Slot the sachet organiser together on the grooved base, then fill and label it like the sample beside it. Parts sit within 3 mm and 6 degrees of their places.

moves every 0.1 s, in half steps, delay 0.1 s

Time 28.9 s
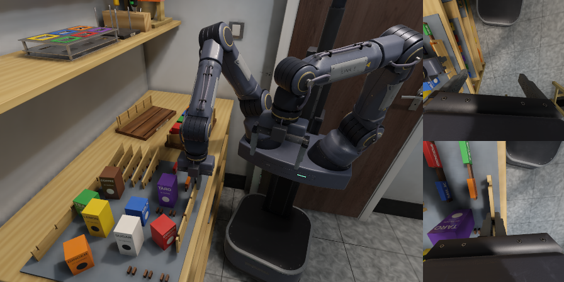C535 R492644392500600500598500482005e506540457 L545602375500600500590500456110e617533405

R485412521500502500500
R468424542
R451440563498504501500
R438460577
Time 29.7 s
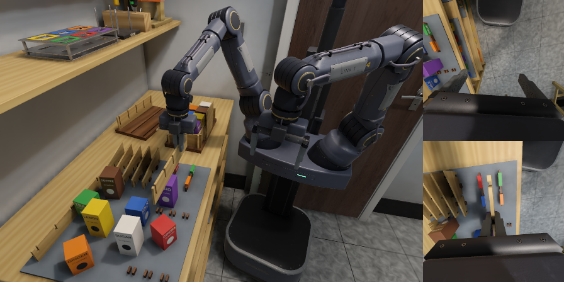C535 R473623416499600499598500479005e512533479 L545602375500600500590500456110e617533405

R439488596
R443488596501504502500
R446488598
R446488600498504501500
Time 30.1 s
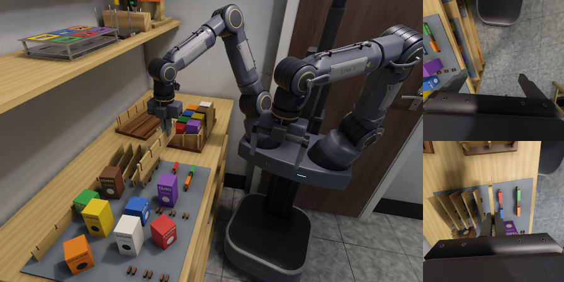C535 R460621436500600499597500476005e515532485 L545602375500600500590500456110e617533405

R448488599498504501500
R451490601
R457492599501504502500
R464502589
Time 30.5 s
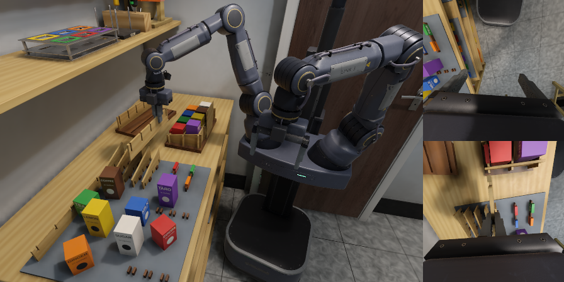C535 R449619456500600498597500474005e516532488 L545602375500600500590500456110e617533405

R471518576
R474540571500502500500
R471556576498504501500
R470552589
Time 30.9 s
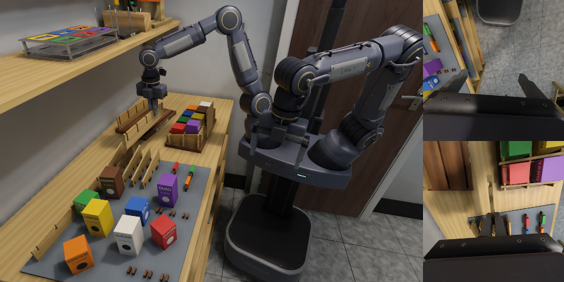C535 R442625472500600497596500472005e511534487 L545602375500600500590500456110e617533405

R469540600499504502500
R470528604
R471522605501504502500
R473524605500504500500
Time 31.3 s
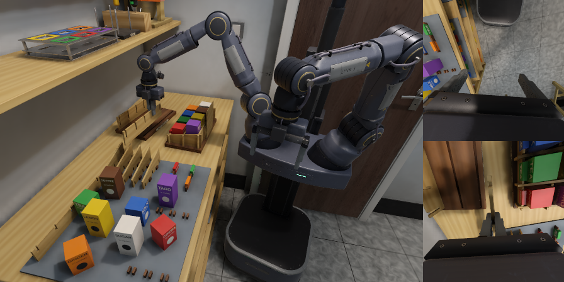C535 R435633493499600496595500470005e504539489 L545602375500600500590500456110e617533405

R477526606498504501500
R480526607499504502500
R480522609501504502500
R482522609
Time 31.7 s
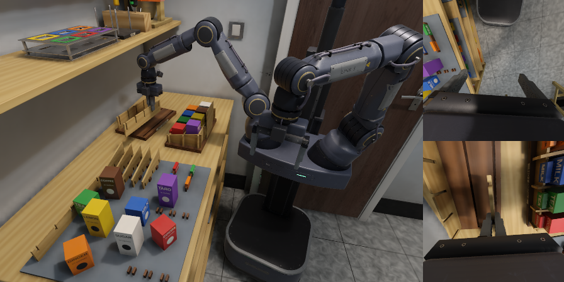C535 R429639515499600496594500467005e495546494 L545602375500600500590500456110e617533405

R485522606500504500500
R489522596
R493522579499502502500
R497526551
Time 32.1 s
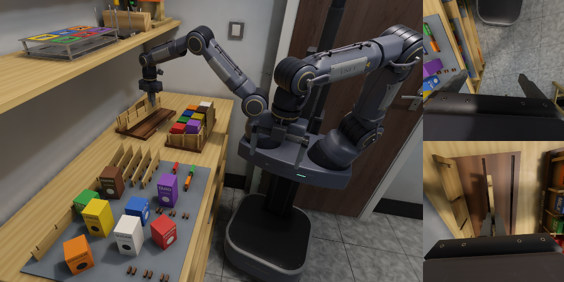C535 R426644536499600496594500465005e488556502 L545602375500600500590500456110e617533405

R501526525
R500518506
hold
hold
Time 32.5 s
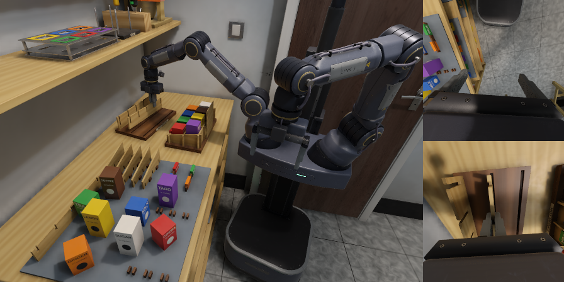C535 R425649541498600495594500465005e486559504 L545602375500600500590500456110e617533405

hold
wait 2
R504500501
R507504502500502500500
R507506502
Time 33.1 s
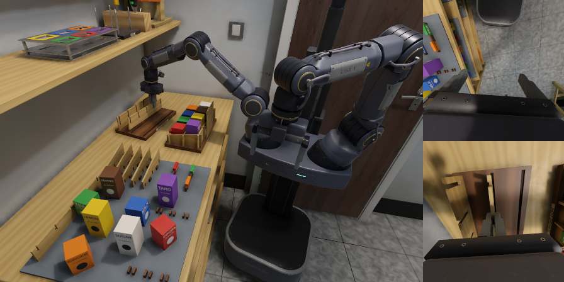C535 R425649541498600495593500464005e486559504 L545602375500600500590500456110e617533405

R504506501
R504504499
R506502500
hold
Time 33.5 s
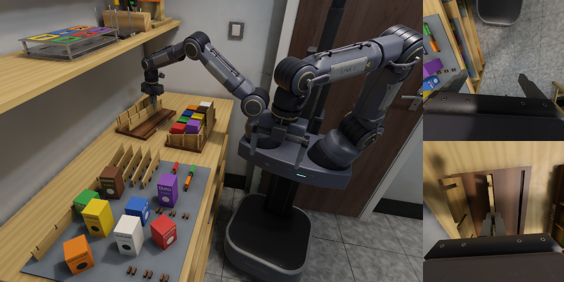C535 R426650541498600496593500464005e486559504 L545602375500600500590500456110e617533405

R508502500
R507504502499500498500
R505502503
R503504503501500498500
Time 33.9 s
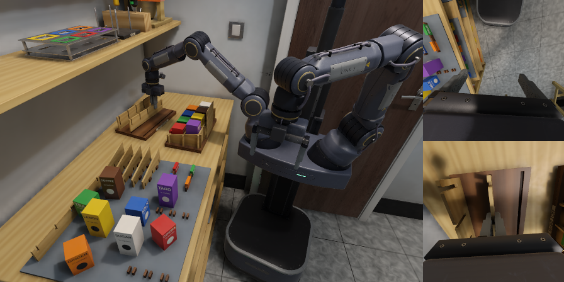C535 R426651541499600496593500464005e486559504 L545602375500600500590500456110e617533405

R504504505502500499500
R503504503504500499500
R502502501504500499500
R502502501504500499500
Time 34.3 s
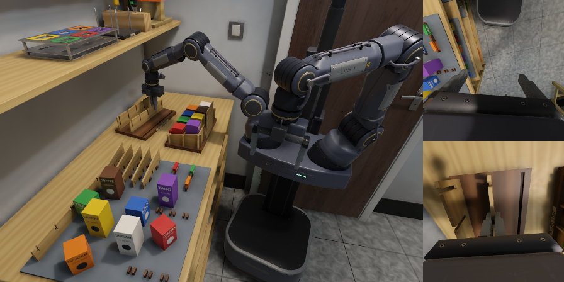C535 R426652541499600498593500464005e486559503 L545602375500600500590500456110e617533405

R502502499504500499500
R502502499
hold
hold
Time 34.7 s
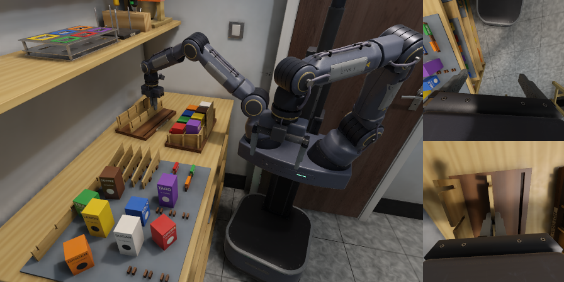C535 R426653541500600500593500464005e485560503 L545602375500600500590500456110e617533405

R502498499
R502498499502500499500
hold
hold
R502498501500500500513
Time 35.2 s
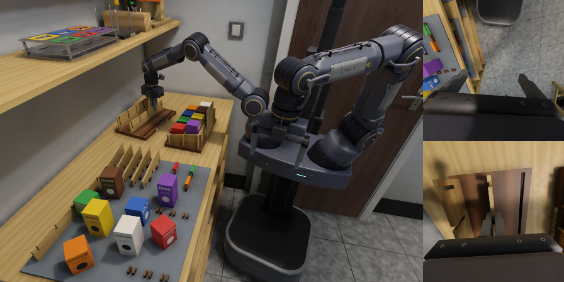C535 R426653541500600500593500464005e485560503 L545602375500600500590500456110e617533405

hold
hold
R502498499
hold
hold
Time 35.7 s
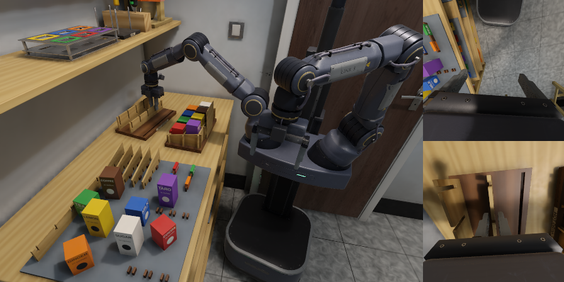C535 R426653541500600500593500464018e485560503 L545602375500600500590500456110e617533405

R502486501
R502462501
R501444498500502500500
R501442487502508499500
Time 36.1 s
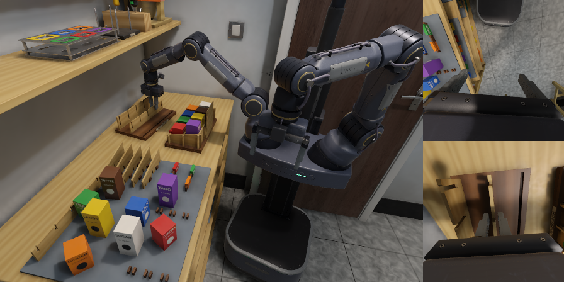C535 R426649541500600500593500464018e487557502 L545602375500600500590500456110e617533405

R499456473502516499508
R498476455502524499500
R498492440503530497500
R498496432503536497500
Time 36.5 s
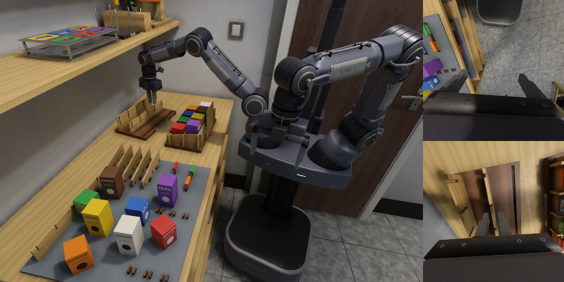C535 R425641532501600502586500450023e489553497 L545602375500600500590500456110e617533405

R501498429503538497500
R504498431503538497500
R505496428503540497500
R507496426503540497500
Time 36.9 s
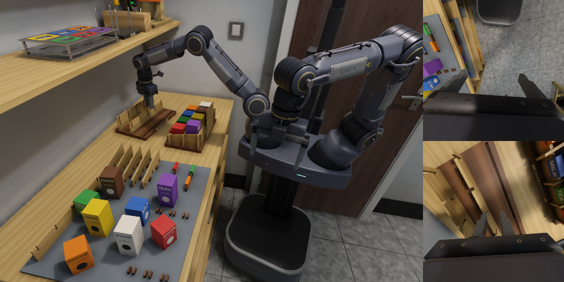C535 R425641517504600504569500428026e490550489 L545602375500600500590500456110e617533405

R509498427503540495500
R513498426503540495500
R515498427503540495500
R518496429501538496500
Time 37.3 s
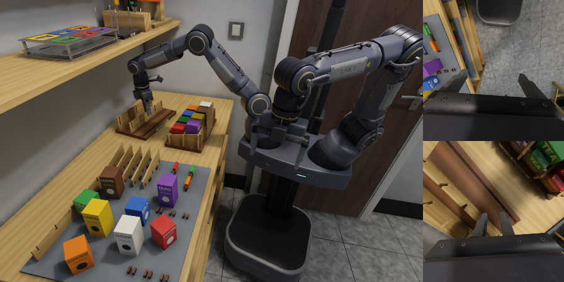C535 R427641504508600505549500413026e491548482 L545602375500600500590500456110e617533405

R520496430501538496500
R524498429501538496500
R526498429501540496500
R529496432501540496500
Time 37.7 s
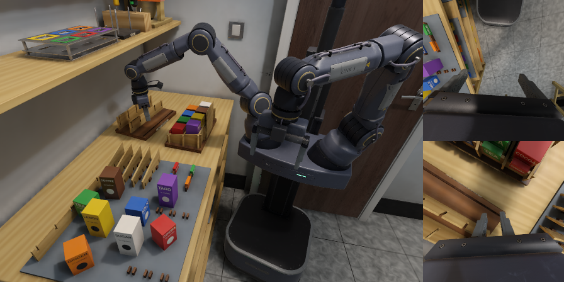C535 R431641489512599503523500403026e493546477 L545602375500600500590500456110e617533405

R531496433501538496500
R535498430498538494500
R537498430498540494500
R537496432498540494500
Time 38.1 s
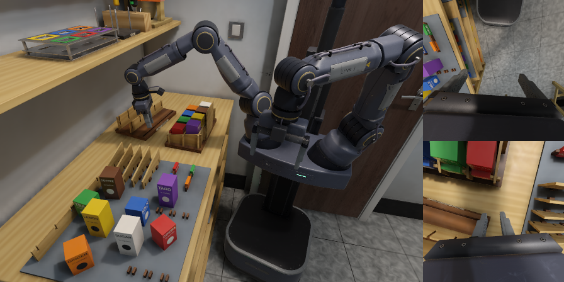C535 R437641474516599499495500400026e497544473 L545602375500600500590500456110e617533405

R540496435499540496500
R543496436499540496500
R545496436498540494500
R545498438496538495500
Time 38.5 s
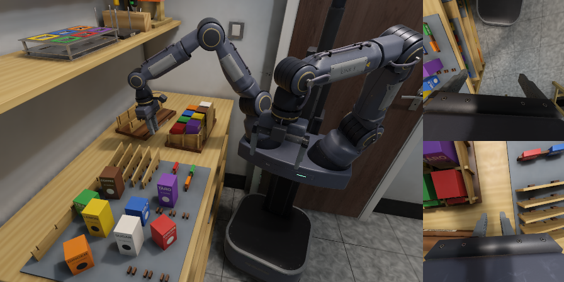C535 R447640459519598493463500407026e501540471 L545602375500600500590500456110e617533405

R546498442497538497500
R550496441497540497500
R548496447496536495500
R544498455497532497500
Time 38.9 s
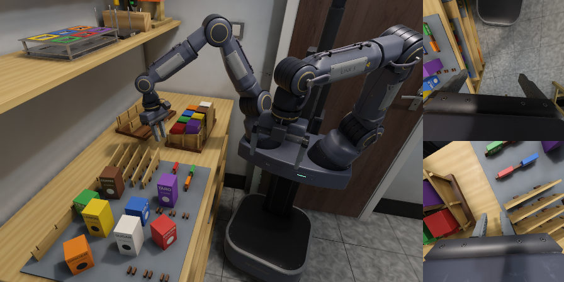C535 R456640447519597486440500420026e507537471 L545602375500600500590500456110e617533405

R532506466497524497500
R523516477498516499500
R513518488500508500500
R507510496500504500500
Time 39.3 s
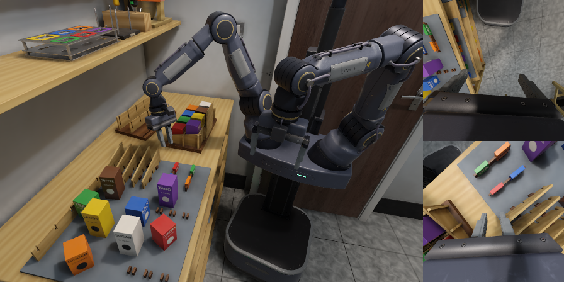C535 R461643442518597483430500429026e508536470 L545602375500600500590500456110e617533405

hold
hold
hold
B503501500
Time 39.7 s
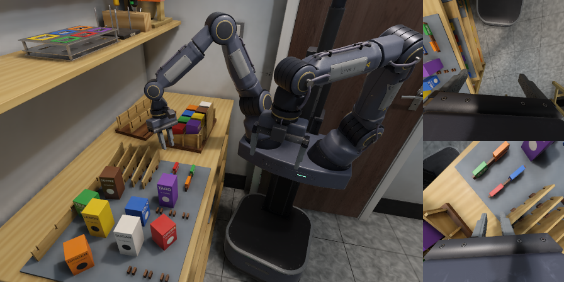C535 R461644441518597482429500429026e508536470 L545602375500600500590500456110e617533405

B513504500
B527508500
B541511500
B551514500
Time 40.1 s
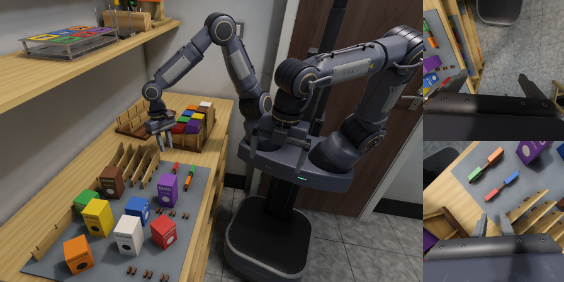C535 R459643432518597482429500429026e506536460 L544602366500600500590500456110e616533395

B557516500
B561518500
B558517500
B553515500
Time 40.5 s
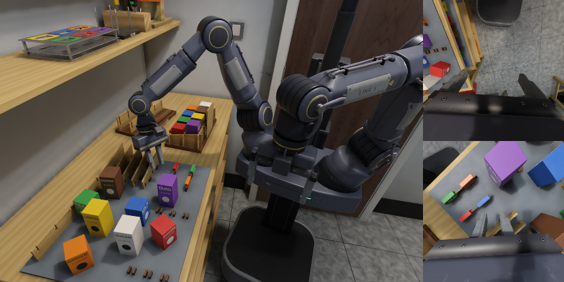C535 R455644406518597482430500429026e501536435 L539602340500600500590500456110e611533370

B545513500
B534510501
R503496503 B522506501
hold
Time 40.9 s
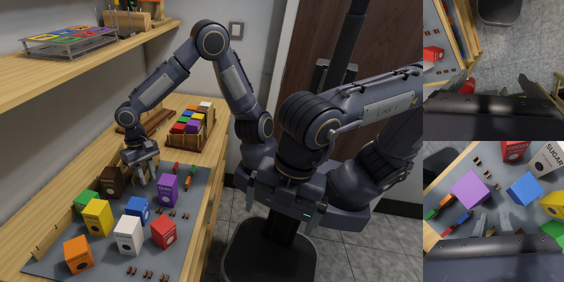C535 R452643391518597483430500429026e499536420 L536602324500600500590500456110e609533355

hold
hold
hold
hold
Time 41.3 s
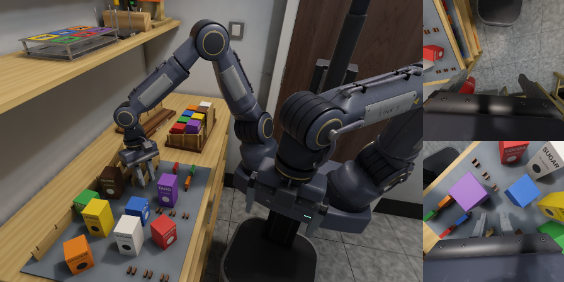C535 R452643391518597482430500429026e498536420 L536602325500600500590500456110e608533355

hold
hold
hold
R492484494500506500500
R477470484498512499500
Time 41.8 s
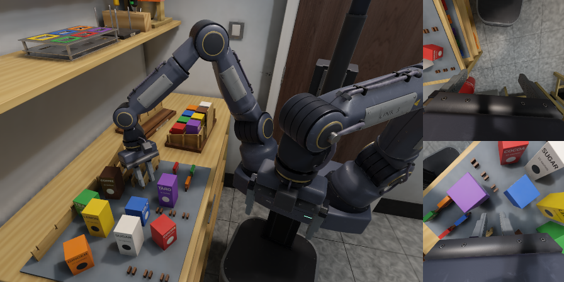C535 R452643391518597482429500429026e499536419 L536602325500600500590500456110e608533354

R454468469498522499500
R439478461498530499500
R429482453497536497500
R427482452495538497500
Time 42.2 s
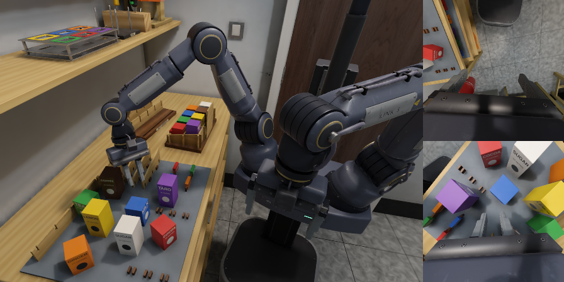C535 R441638384516596478418500442026e494540414 L536602325500600500590500456110e608533354

R424482450494538500500
R425482452494538500500
R422484451496540499500
R420488451496540499500
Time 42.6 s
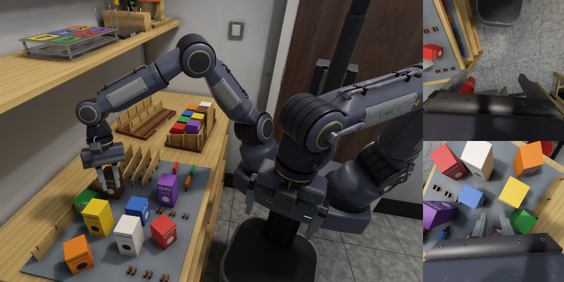C535 R425634373511595471406500467026e487547407 L536602325500600500590500456110e608533355

R425492452494538502500
R423496453494538502500
R425506454494536502500
R425514454494536502500
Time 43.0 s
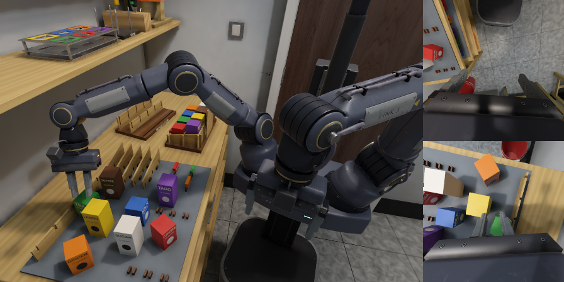C535 R408634363502594466400500494026e480558400 L536602325500600500590500456110e608533355

R433518458494534502500
R445518465496528501500
R461522478497520503500
R478524487497512503500
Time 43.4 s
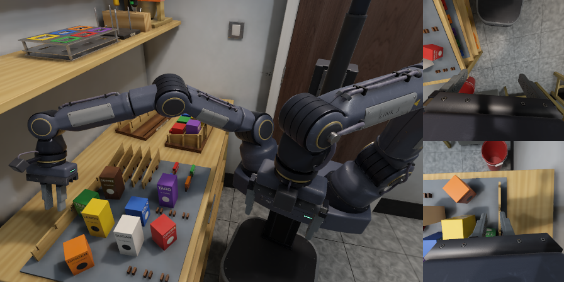C535 R395638355495593464401501516026e473571396 L536602325500600500590500456110e608533355

R493514496
hold
R502498501
hold
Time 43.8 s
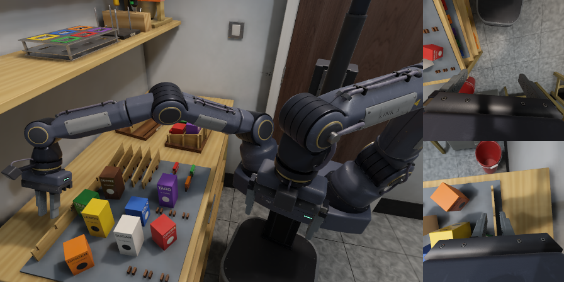C535 R393641354492593463402500520026e472573396 L536602325500600500590500456110e608533355

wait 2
R502520501502500499500
R502542501
R502560501
R502562501
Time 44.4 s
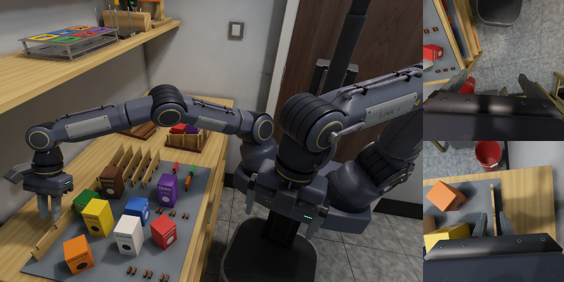C535 R393647354493593464402500520026e471576395 L536602325500600500590500456110e608533355

R504552501
R504538501500500500474
R502518501
R502508501
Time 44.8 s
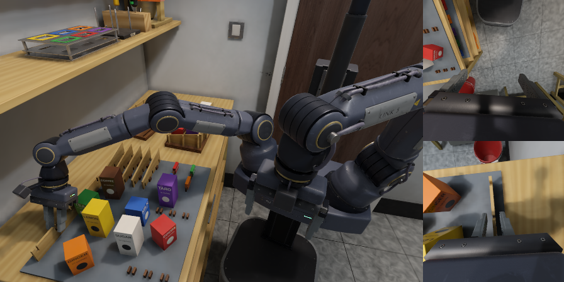C535 R393657354493593464402500520026e470580395 L536602325500600500590500456110e608533355

hold
hold
hold
hold
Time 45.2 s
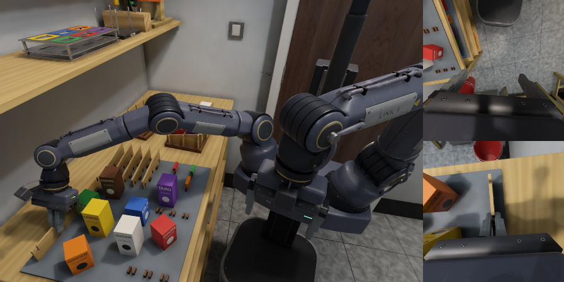C535 R393658354493593464402500520006e470580395 L536602325500600500590500456110e608533355

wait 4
R504496501
hold
hold
hold
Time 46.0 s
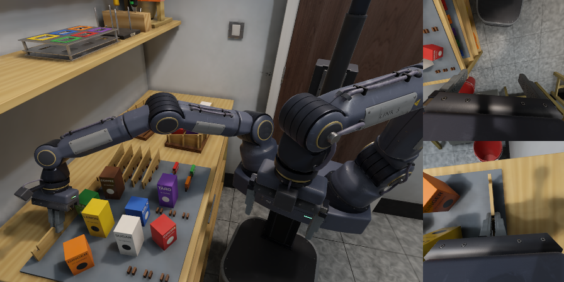C535 R393658354493593464402500520006e470580395 L536602325500600500590500456110e608533355

R502478501
R502456501
R502430501
R504416501
